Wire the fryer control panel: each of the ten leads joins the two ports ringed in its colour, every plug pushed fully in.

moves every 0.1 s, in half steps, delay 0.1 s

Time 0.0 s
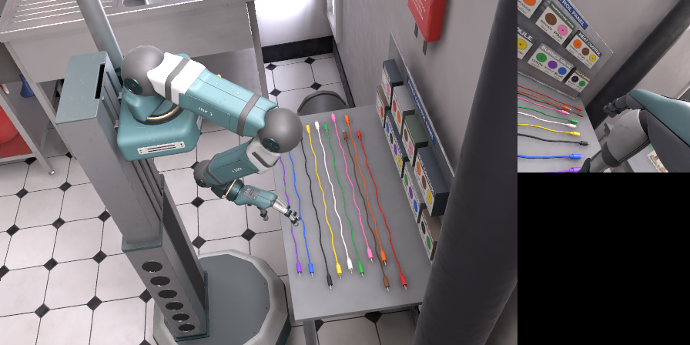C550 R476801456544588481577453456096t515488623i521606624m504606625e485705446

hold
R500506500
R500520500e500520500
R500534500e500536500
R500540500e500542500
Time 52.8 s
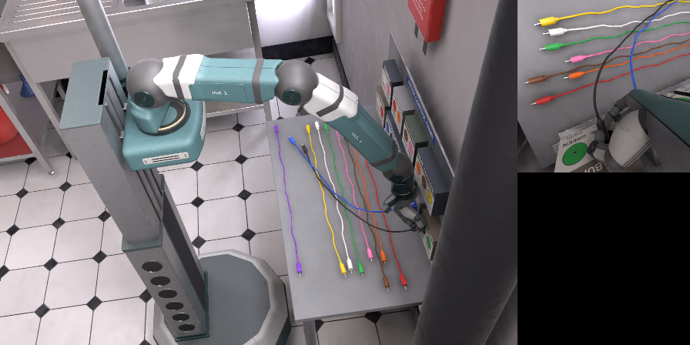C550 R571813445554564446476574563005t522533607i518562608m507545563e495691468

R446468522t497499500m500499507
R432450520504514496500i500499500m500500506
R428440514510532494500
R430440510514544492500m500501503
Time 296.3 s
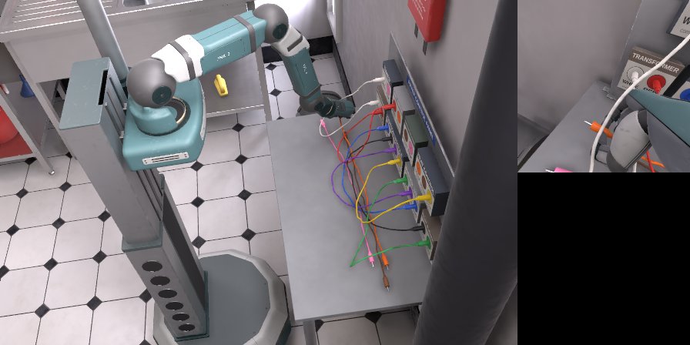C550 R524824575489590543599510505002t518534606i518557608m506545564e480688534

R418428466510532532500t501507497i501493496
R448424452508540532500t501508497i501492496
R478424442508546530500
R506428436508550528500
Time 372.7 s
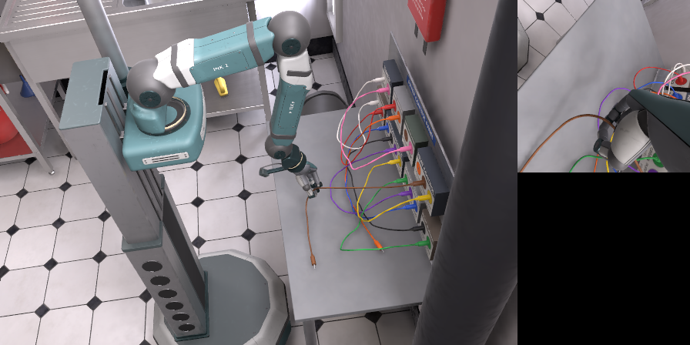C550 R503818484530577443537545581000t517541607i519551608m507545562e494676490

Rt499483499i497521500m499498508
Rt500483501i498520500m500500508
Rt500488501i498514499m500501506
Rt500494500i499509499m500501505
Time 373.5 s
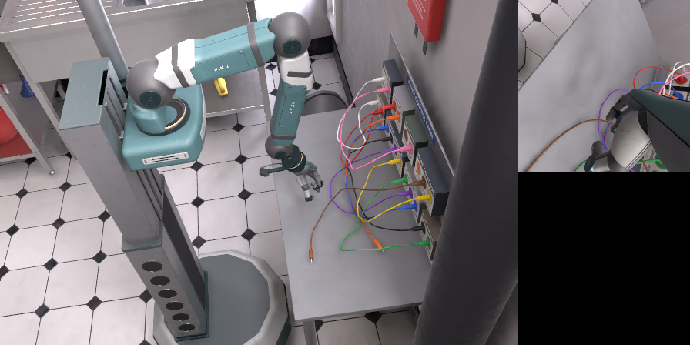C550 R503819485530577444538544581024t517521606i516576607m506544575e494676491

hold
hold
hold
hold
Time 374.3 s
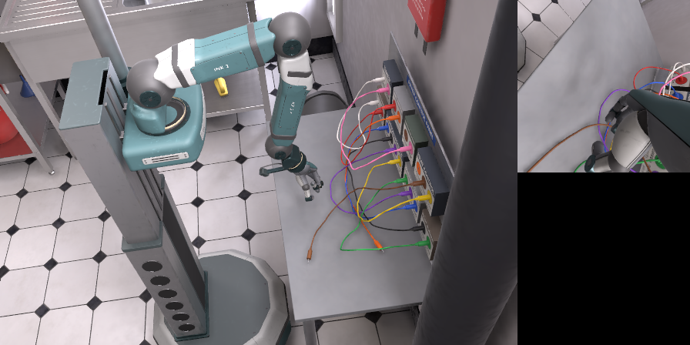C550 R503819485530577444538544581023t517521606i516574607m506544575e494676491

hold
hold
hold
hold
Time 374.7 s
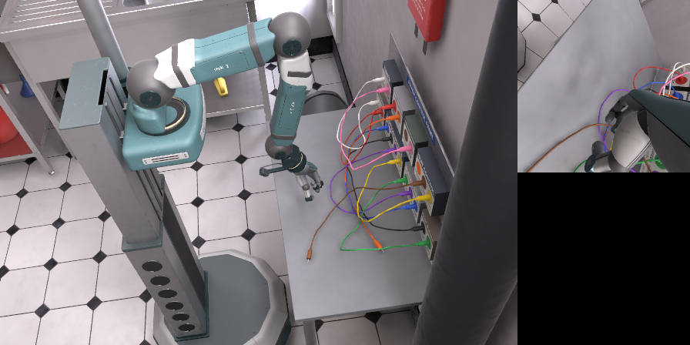C550 R503819485530577444538544581023t517521606i516574607m506544575e494676491

R498504486506514498500t501507500i501491500
R496508472510530496500t500501500i500499500m500500499
R496510460514540494500t500502499i501498499m500500497
R496510454516544492500t500502500i501495500m499500500
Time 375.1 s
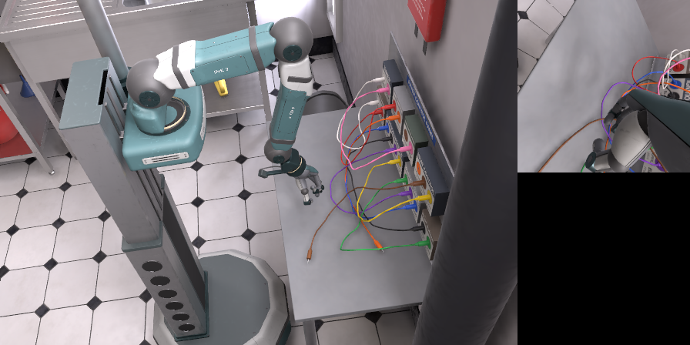C550 R502820481523580444550539577018t517524606i517570607m506544574e495678488

R496512452518546492500i500496500m500500501
R494512450518548492500t500503501i500496501
R494512448518548492500t500503500i500498500
R494514448516546490500t500503500i500498500
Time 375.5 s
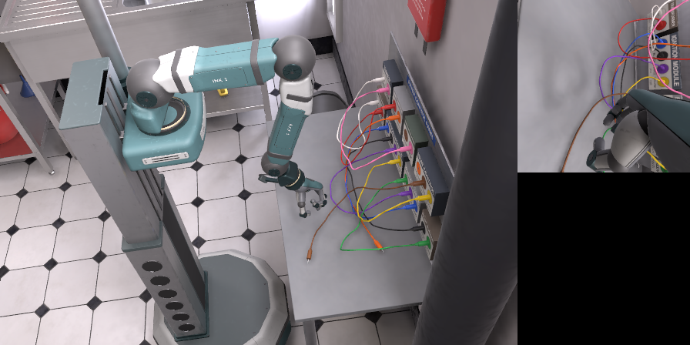C550 R500823469507587451580525555012t517527607i517565608m506544574e495683474

R494514448516546490500t500501500
R492512448518546490500t500500499i500497499m500500499
R492512446518546488500t501501500i500499500m500500501
R492514444516546488500t500501499i500498499m500500499
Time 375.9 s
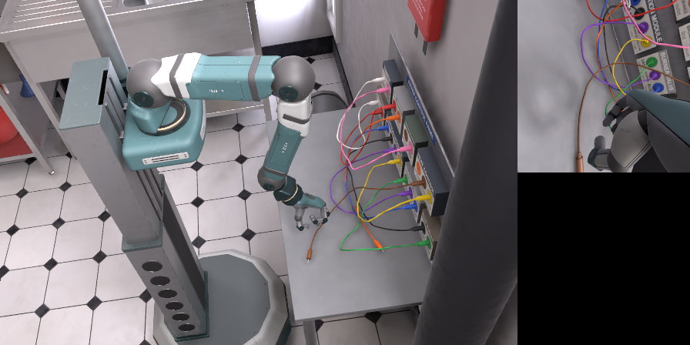C550 R498826460499592460594514530010t517528606i518563607m506544574e494686465

R492516444516546488500t501500500i500501500m500500501
R492514446516544488500t500501500
R492512454514538488500i500501501
R494508464510528490500
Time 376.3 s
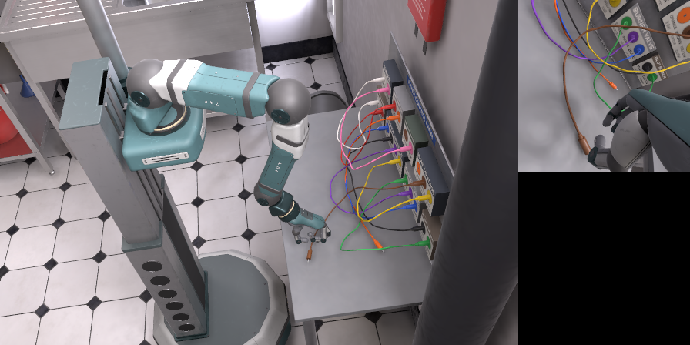C550 R497829449496596473600503497009t518530606i518564607m506543574e491691453

R496504480504514496500
R498502492
R500500498
hold
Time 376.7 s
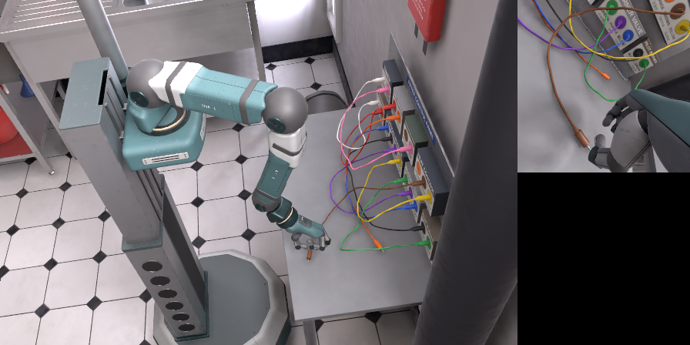C550 R496830446497597476599500488009t518530606i518564608m506543575e489693449

R500504500
R496522506
R492538510500500498500
R492540510
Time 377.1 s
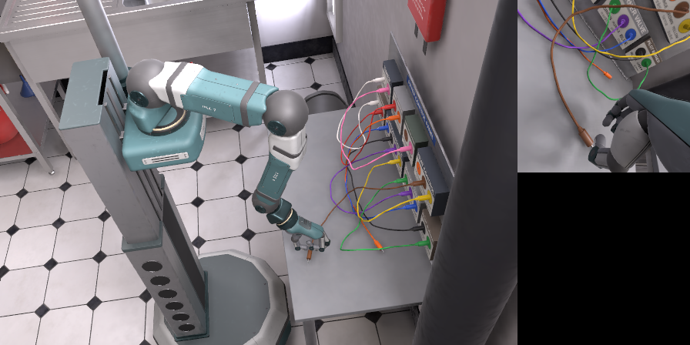C550 R495833446497597476599500488009t518530606i518564608m506543575e489695449

R494534508500498500500
R498528504
R500522502
R500512500
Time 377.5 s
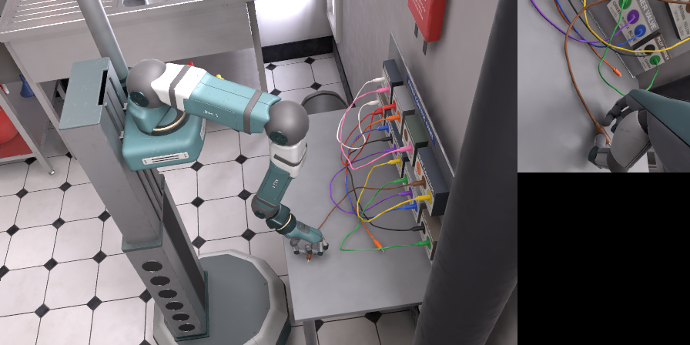C550 R494841448498597476599500489009t518530606i518564608m506543575e489703450

hold
Rt500505500i500496500
hold
Ri500496501
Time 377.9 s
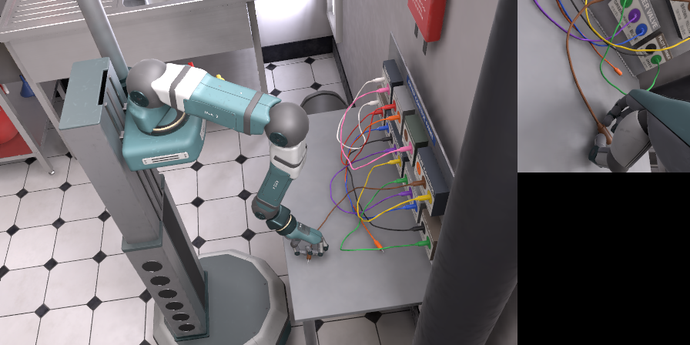C550 R495841448498597476599500489005t518533606i518562607m506543575e489704450

Ri500496501
Rt500497499i500500501
Rt500501498i500498498m500500498
Rt501505497i501495497m500500497
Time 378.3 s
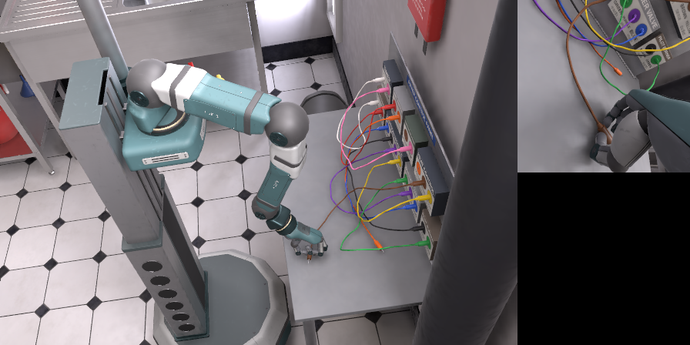C550 R495841448498597476599500489004t517533606i518560607m506543575e489704450

Ri501494497m500500497
Rt501506498i501494498m500500497
Rt500504499i500496499m500500497
Rt500501500i500498500m500500497
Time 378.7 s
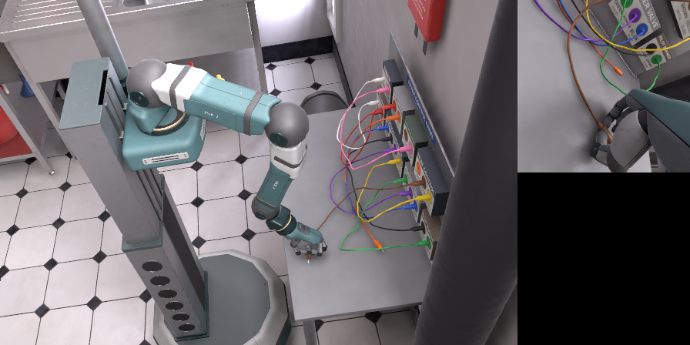C550 R494841448498597476599500489001t518535605i519558606m507544570e489704450

Rm500500497
Rt500502499m500500497
R500496500m500500497
R504472508500496500500t500503498m500500497
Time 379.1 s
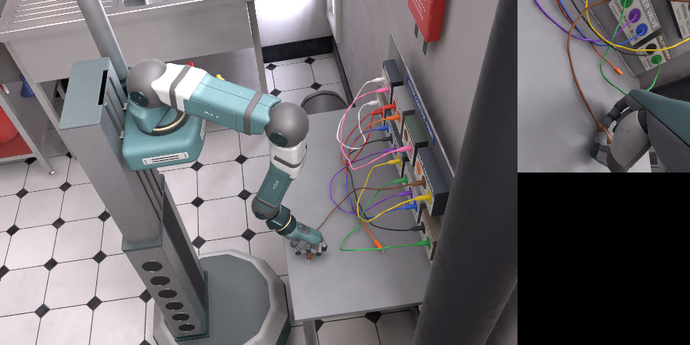C550 R494841448498597476599500489002t518534606i518558607m507544566e489704450

R510444516498490502500t500502499m500501498
R522426528494478508500t500503499i500497499
R534420538492466514500
R544424546488458518500t501504498i501496498m500500499
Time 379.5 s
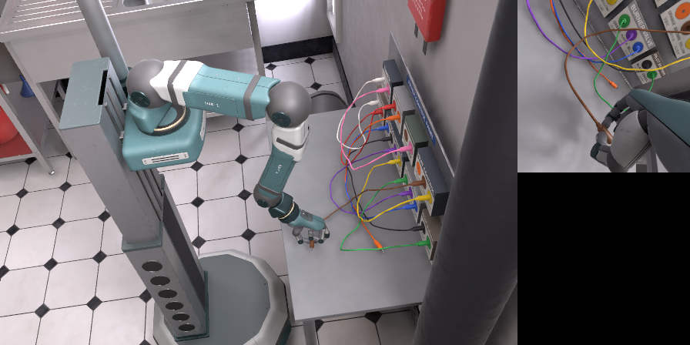C550 R498828452497596473600504501002t518534606i518558607m507544564e491693454

R550428550486454518500t501505498i501495498
R552428552486452518500i501496498
R554428554486452520500m500501499
R554430554486452518500t501506498i501495498
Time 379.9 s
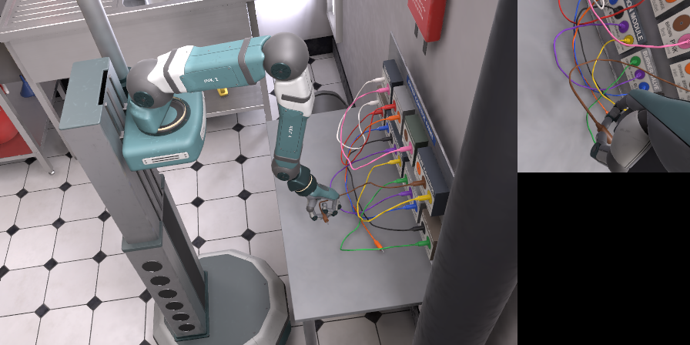C550 R509812462495592461592519534002t518535606i519558607m507544563e491671466

R556430556486452518500t501507497
R556430556486452518500t500506497
R558428556486452516500t500505498i500496498
R558428556486452516500i500495497
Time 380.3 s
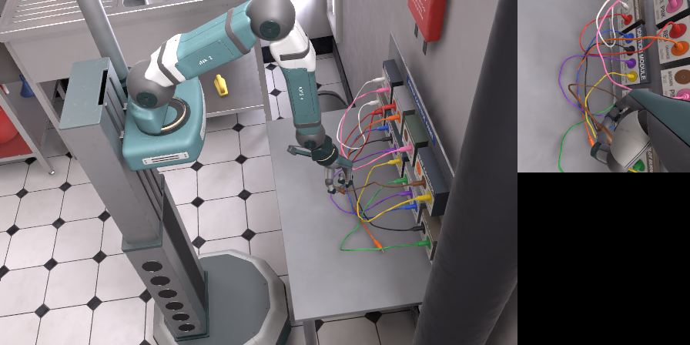C550 R523794475501586449567537564002t518535606i519558607m507545563e485652481

R558430556488452518500t500503499i500497499
R560432558488452518500t501504498i501496498
R562434558488452516500i501495498
R564438556488452516500t501506497
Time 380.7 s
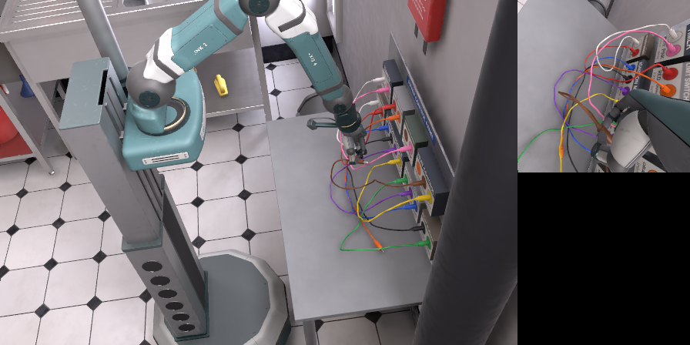C550 R535781485509582444538549578002t518535606i518558608m507545563e481645487

R568450554488452516500i501494497
R574474550490454516500t500507496i501493496
R574500544490458516500
R558528528494472510500t501508496
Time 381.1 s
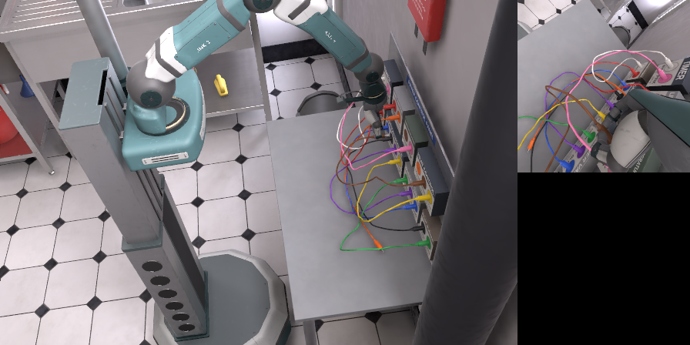C550 R552773497521579442499559581001t517535606i518558607m507545563e484651495

R536542514498486504500
R516530504
hold
Rt501506497i501494497
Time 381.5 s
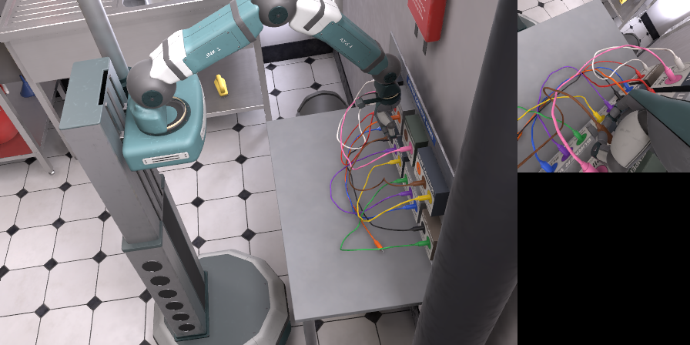C550 R558779499523579443492560580001t518535606i518558607m507545563e488659496

Rt501504499i501496499
R500500500t500503499
Rm500499501
hold
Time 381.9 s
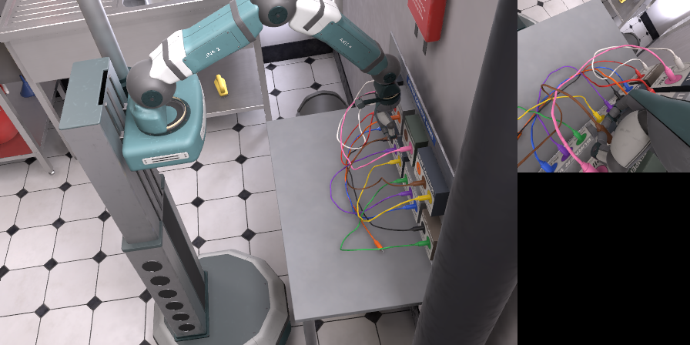C550 R558779499523579443493560580002t518535606i519558608m507545563e488659496

hold
hold
hold
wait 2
R502500500500500502500
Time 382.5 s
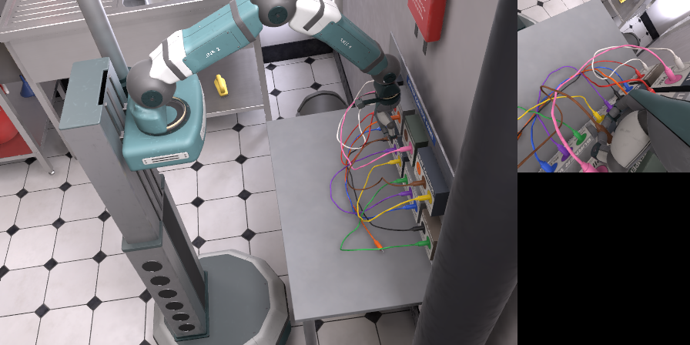C550 R557779499523579443493560580001t517535606i519558608m507544563e488659496

R508500500
R512500500500500504500
R512500500
R512500500500500502500
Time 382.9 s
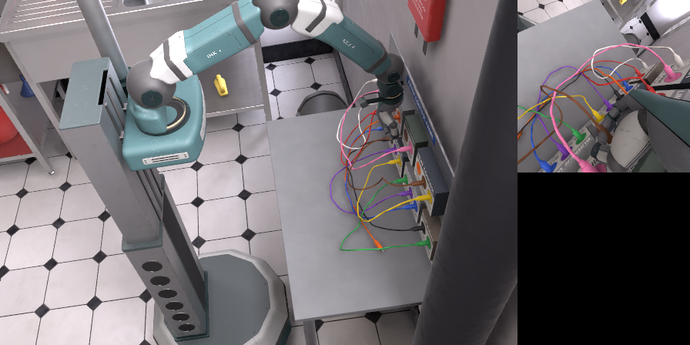C550 R559779499521579442492560579001t517535606i519558608m507544563e488661496

R510500500
R508498500
R508498500
R506500502500494494500
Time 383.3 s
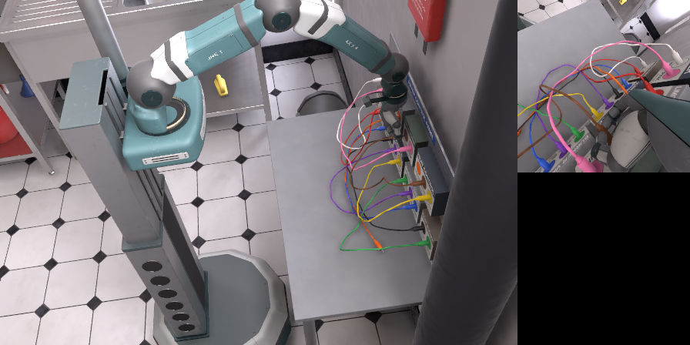C550 R561779499521579442491560579001t517535606i519558608m507544563e489663496

R504500502500486484500
R502498500500482476500t501504498i500496497
R500498500500480474500t501505498i501495497
R500500500498480474500t501506498i501494497
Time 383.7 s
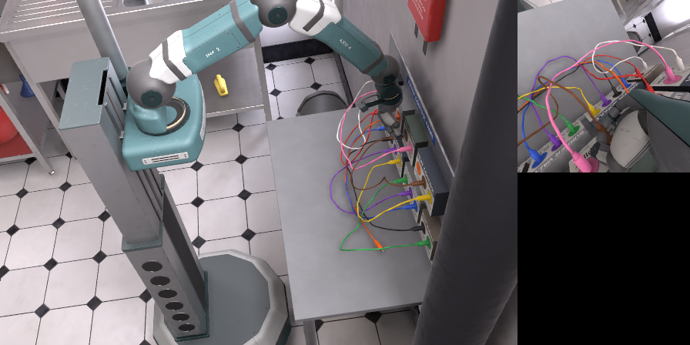C550 R562778499536576446491561579001t518535606i518558608m507544563e488659496

R500500500498480474500t500507497i501493496m500501499
R500498500498486480500t500504498i501495497
Ri501496498
Rt500505498i501495497
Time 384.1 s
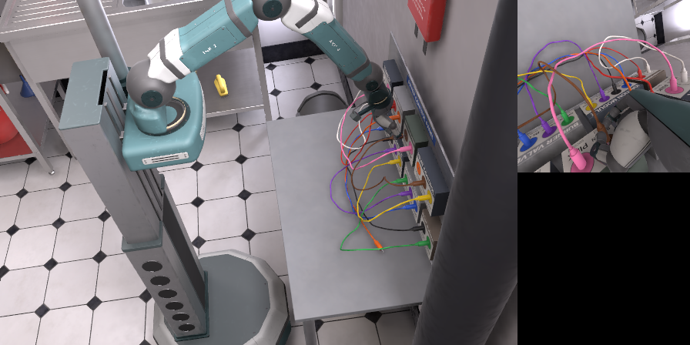C550 R563778500554567450492564577002t518535606i519558608m507545563e485654496

R500502500500500500500i501494497
Rt500506497i501493496
R500500500t500507497
Rt500504498i501495497
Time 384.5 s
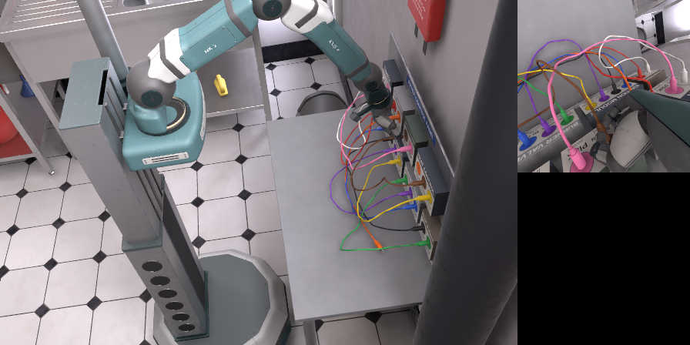C550 R563778500555567450492564577002t518535606i519558608m507545563e485654496

Rt500503499i501496498m500500501
Rm500499501
Ri500496498
hold
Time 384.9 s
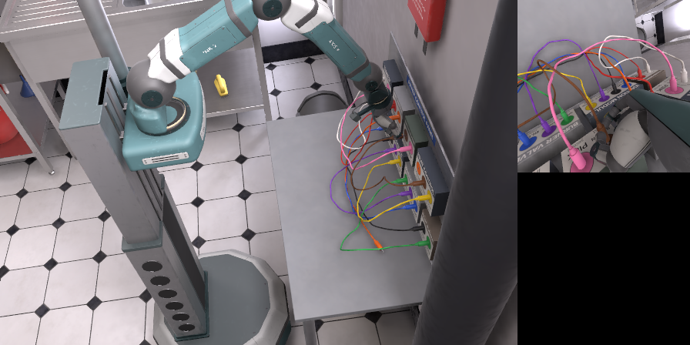C550 R563778500555567450492564577002t518535606i519558608m507545563e485654496

hold
Rt500504498m500500501
R504498500498498502500t500508496i502492496
R508498500496494504500t501512493i503488493
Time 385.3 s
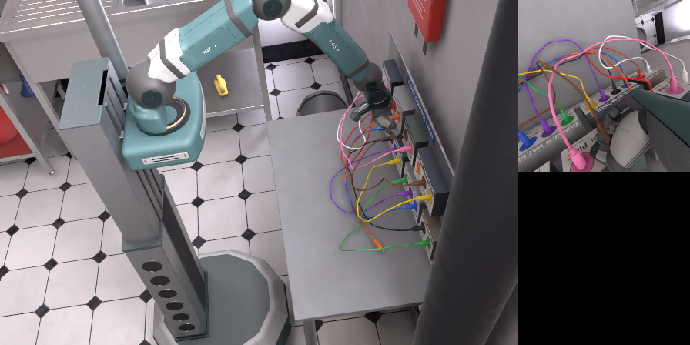C550 R563778500554567450491564577002t518535606i518558608m507544564e485654496

R512498500496492506500t501515492i503486491
R514498500496494506500t501518490i501484489m500500499
R516500500496494506500t501520488i500483488
R518498500498494504500t502522485i504480485
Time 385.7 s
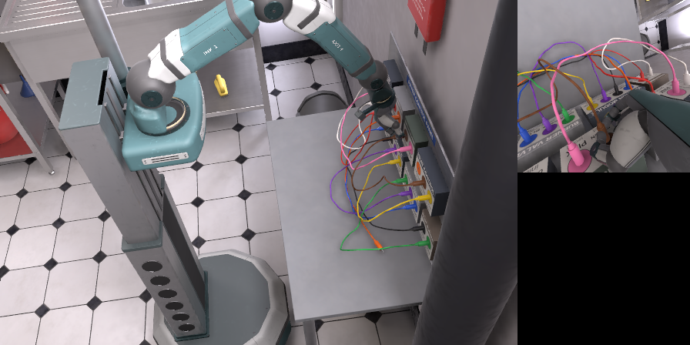C550 R564778500554569451483565574001t519535606i518558608m507545564e486656496

R520496500498496502500t502525483i505478483
R522496500498496502500t502526481i506476481m500501499
R520496500
hold
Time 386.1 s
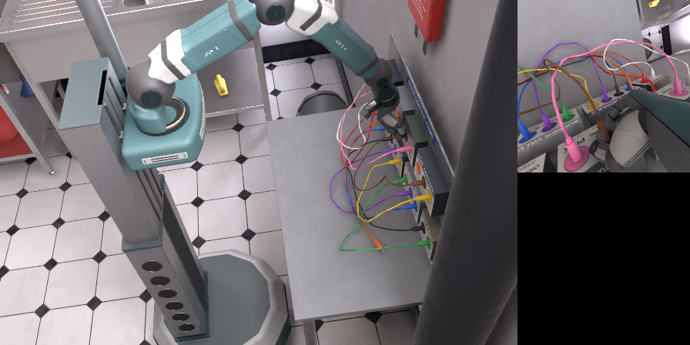C550 R566778500553569452480566572000t521536606i519558608m507545563e487658496

Rt500525482
R514496498500500498500
Rt500524483
R512496498t499512493i502487493
R508496500t500499500i500499500
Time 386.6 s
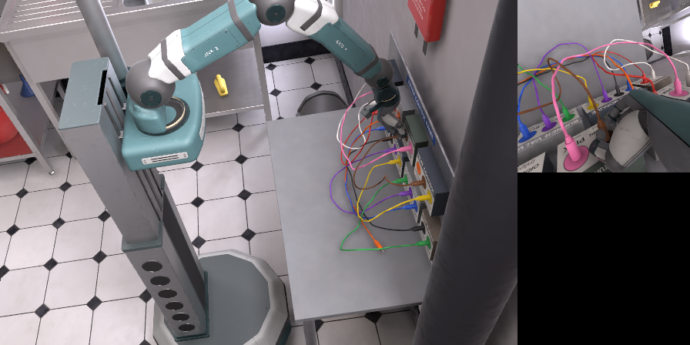C550 R566778500554569452479566572000t521537606i518558608m507546563e487658496

R504498500500500500500t500497500i500502500
R500500500t500495502i499504500
R498502500t499494501i499505499m500499503
Rt497496500m500498507
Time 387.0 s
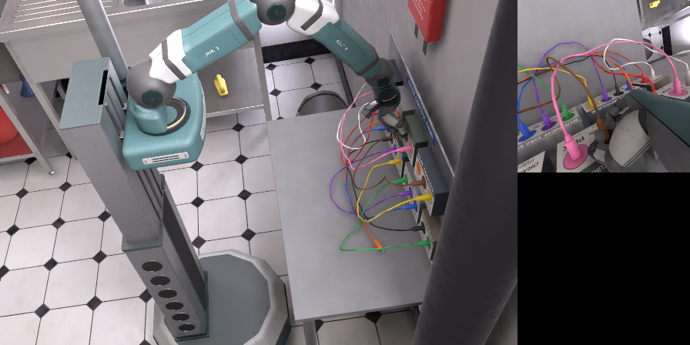C550 R566778500554569452480566572006t522533607i518562608m507545563e487657496

R486492504500498500500m500498507
R468480512500496500500i500500501m500499507
R456468522502496498500t499500500i500499500m500500505
R452458530504498494500t499498500i500501500
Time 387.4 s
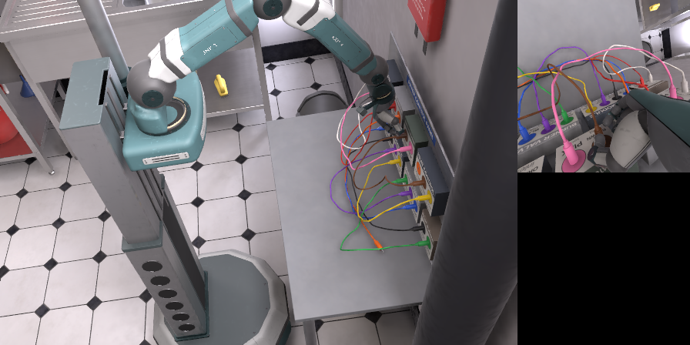C550 R560774502555569453479566572009t519530606i518564608m507543572e483651497

R462462544508504488500
R478476558514510482500t499498500
R490502554514508482500
R494528536508504488500
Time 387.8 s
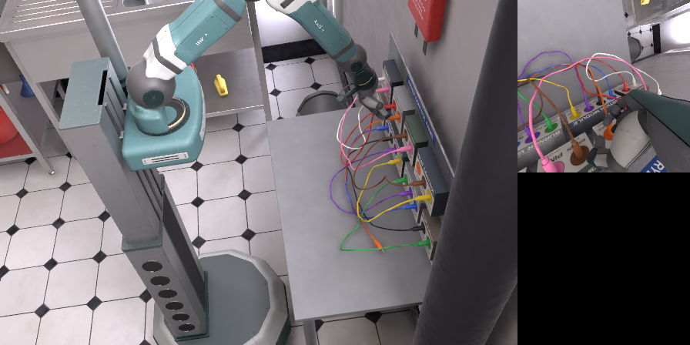C550 R555769512560566455488563577011t518528606i518565608m507543574e478645501

R496532520504502496500
hold
hold
hold
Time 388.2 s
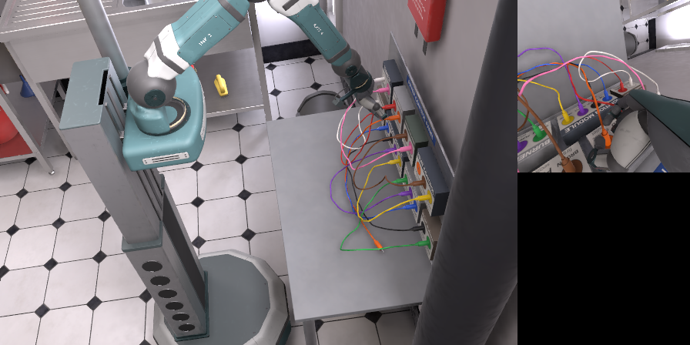C550 R555773516562565456491561579012t517528606i518566608m507543574e479647503

R500500500
R500504500t500498500i500502500
R500514504
R500522508
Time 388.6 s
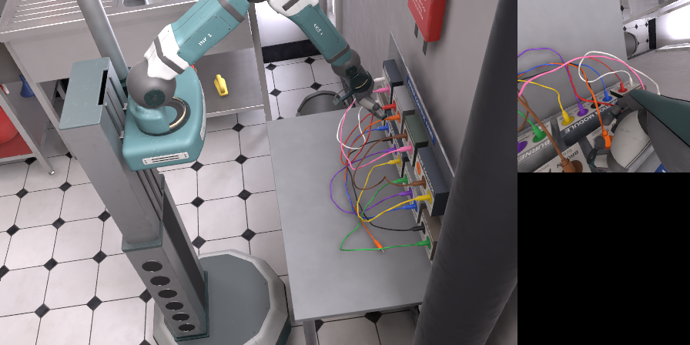C550 R555774516562565456491561579013t517527606i518567608m507543574e479647504

R502524506m500500501
R506524502
R510522496
R510516492i499500500
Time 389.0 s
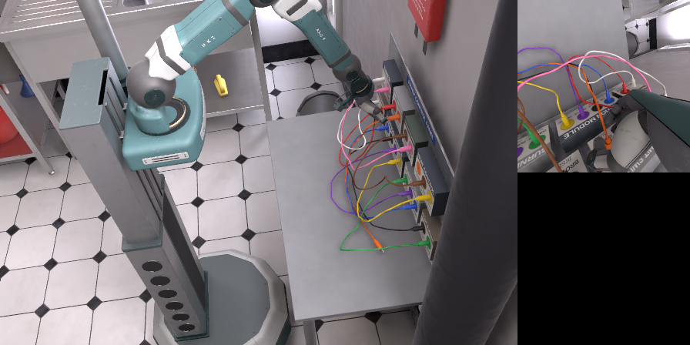C550 R556779517562565457491561579014t518526606i518567608m507543574e482651505

R506508494
hold
Ri500501500
Rt500505500i500495500
hold
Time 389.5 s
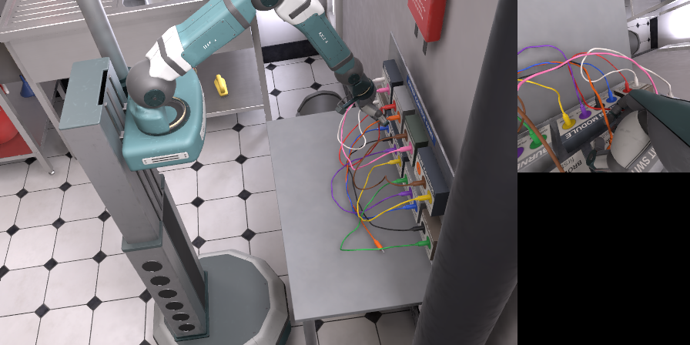C550 R556781516562565456491561579014t518526606i517567608m507543575e483653504

Ri501495500
Rt500502500i501495500
Ri501495500
Rt500502500i500495500
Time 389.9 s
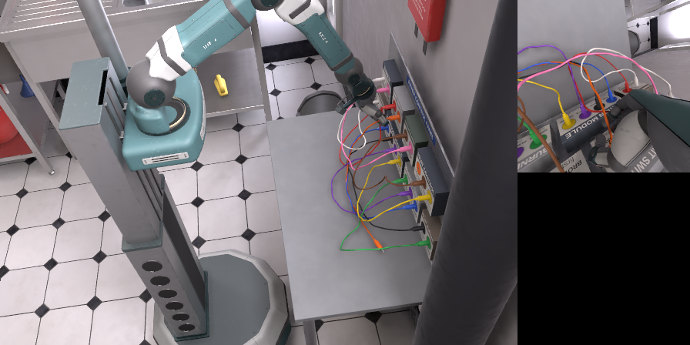C550 R556781516562565456491561579006t518531606i518561608m507543575e483653504

Rt500503500i500495500
Rt500504500i500495500
Rt500504500i501495500
Rt500503500i501495500
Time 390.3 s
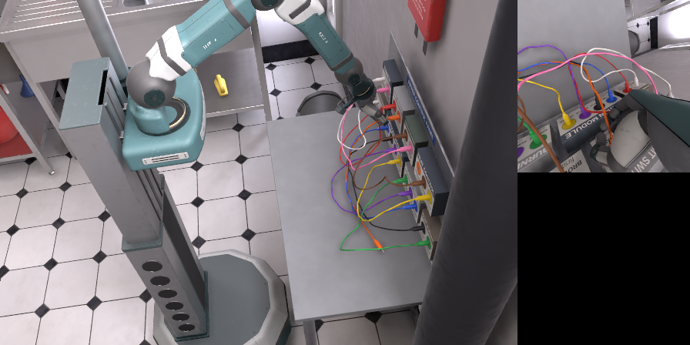C550 R556781516562565456491561579000t518535607i519555608m507543575e483653504

Rt500503500i501495499
Rt500503500i500495499
R496500498t500504500i500497499
R480498498t500505500
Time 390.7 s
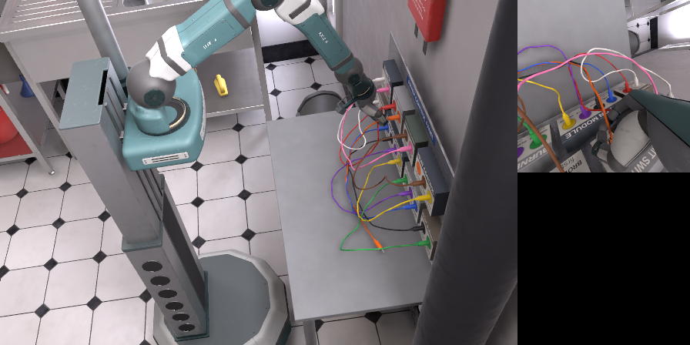C550 R557781516562565456491561579000t518537607i519550608m507543575e483653504

R464492496t500506499
R456484494500498500500t500506499
R452476494500498502500t501506499
R452466496498498504500t501507499
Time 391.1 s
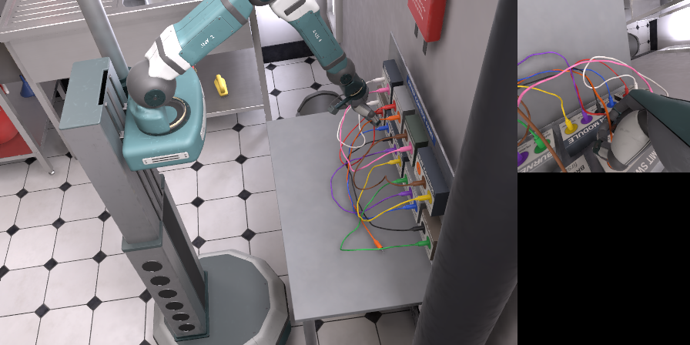C550 R550779515562565457491561579000t517540608i519551609m507543575e480649504

R452458498498498508500t501503498i501497498
R450454498498498508500t501505496i501494496m500500498
R450454498498498508500t501506495i501493495m500500497
R450454498498498510500m500500497
